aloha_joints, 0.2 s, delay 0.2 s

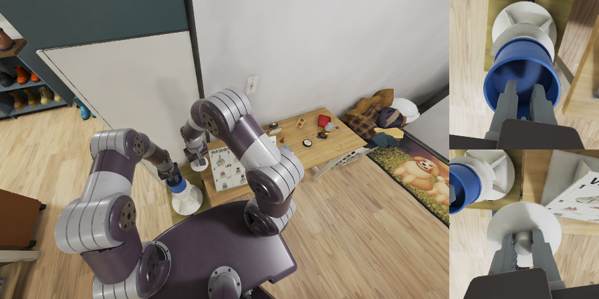R joints -22 15 35 95 0 34 7, 403 -48 308, 0 1 -100, 25 -97 -1, 21. L joints -13 32 42 86 -1 19 14, 424 103 186, 1 0 -100, 0 -100 0, 18. Torso joints 864. Base. Camera 10 -27 949, 53 -21 -82, -37 -93 0
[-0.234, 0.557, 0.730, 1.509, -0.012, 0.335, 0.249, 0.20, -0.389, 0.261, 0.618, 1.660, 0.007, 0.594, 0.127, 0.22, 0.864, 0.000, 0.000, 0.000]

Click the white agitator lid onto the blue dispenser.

[-0.234, 0.646, 0.749, 1.453, -0.007, 0.280, 0.244, 0.20, -0.390, 0.260, 0.618, 1.661, 0.007, 0.594, 0.127, 0.16, 0.864, 0.000, 0.000, 0.000]
